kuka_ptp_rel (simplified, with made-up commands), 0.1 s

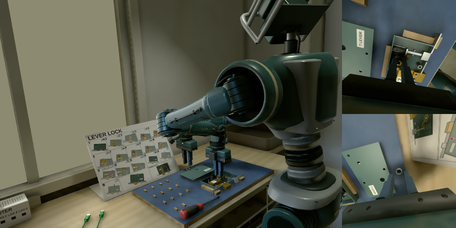R joints 58 -3 -61 43 -133 86 130, 553 -16 58, -1 -1 -100, 100 0 -1, 27. L joints 69 9 -104 93 -112 74 1, 360 -28 51, 0 -1 -100, -100 -3 0, 12. Torso joints 486. Base. Camera -350 806 550, 76 -62 -19, -64 -77 -7

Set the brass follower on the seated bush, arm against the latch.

L: PTP_REL {A1 -0.16, A2 -0.06, A3 -0.10, A4 -0.22, A5 -0.12, A6 -0.16, A7 -0.08}
L: GRIP(7.2)
